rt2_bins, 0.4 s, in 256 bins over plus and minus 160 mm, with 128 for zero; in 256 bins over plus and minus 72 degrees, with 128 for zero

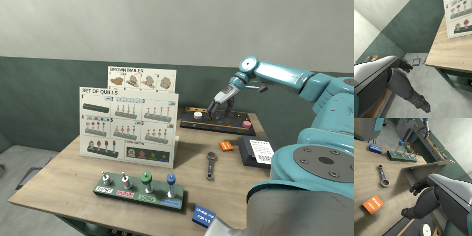R 358 -542 965, 0 1 -100, 47 88 1, 51, tips 15 14 125, 24 79 125, 7 80 126. L 516 236 1001, 0 0 -100, -100 0 0, 96, tips 15 12 123, 21 -106 124, 4 -106 125. Base. Head -46 36. Camera 157 -62 1309, 56 -58 -59, -72 -70 0

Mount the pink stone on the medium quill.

0 101 57 115 128 128 92 119 128 128 128 128 128 128 128 128 128 128 128 128 128 128 128 0 128 128 128 128 128 128 128 128 128 128 128 128 128 128
